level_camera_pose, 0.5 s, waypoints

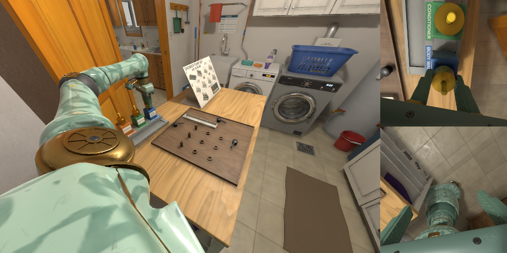R 352 223 21, 0 100 0, 57 0 -82, 110. L -239 356 638, -1 100 0, -72 -1 69, 35. Base. Head 55 39. Camera 483, 0 63 78, 100 0 0
R588556255500600500557500418110 L440589410499600500428499569035 B500500500 E500500

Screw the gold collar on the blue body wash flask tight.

L440589410499600499425500566047
